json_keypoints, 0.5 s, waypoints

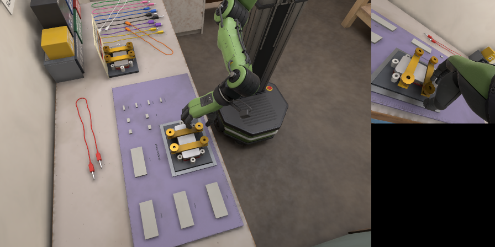R 439 -585 72, -3 -4 -100, -19 -98 4, 46, tips 15 16 124, 21 77 126, 4 77 125, -13 77 121. Base. Camera 795 -738 728, -49 15 -86, 28 96 1
{"arm": {"points": [442.0, -580.3, 192.3, 445.1, -552.5, 71.1, 432.5, -616.9, 73.8], "thumb": [15.0, 15.9, 124.4], "index": [20.7, 76.6, 125.6], "middle": [3.8, 76.6, 125.1], "ring": [-12.5, 77.3, 121.4]}, "base": [0.0, 0.0, 0.000]}

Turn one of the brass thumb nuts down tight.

{"arm": {"points": [440.8, -563.8, 191.4, 444.2, -535.7, 70.3, 431.5, -600.0, 72.7], "thumb": [15.1, 16.3, 124.4], "index": [21.0, 77.2, 125.5], "middle": [4.0, 77.0, 125.1], "ring": [-12.5, 77.4, 122.2]}}
